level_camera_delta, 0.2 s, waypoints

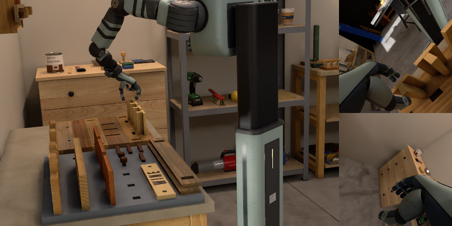R 120 266 2473, -1 100 0, -85 -1 53, 50, tips 13 8 105, 18 71 106, 3 71 105, -10 72 102. L -192 423 2117, 0 100 3, -97 0 -23, 44, tips 12 -11 105, 20 -68 105, 5 -68 105, -8 -35 50. Base. Camera 540, -1 23 97, 100 5 0

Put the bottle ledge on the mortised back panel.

R500500500t500500500i500500500m500499500 L501473500500500500503t500501500i500499500m500499500r500501504 B500500500
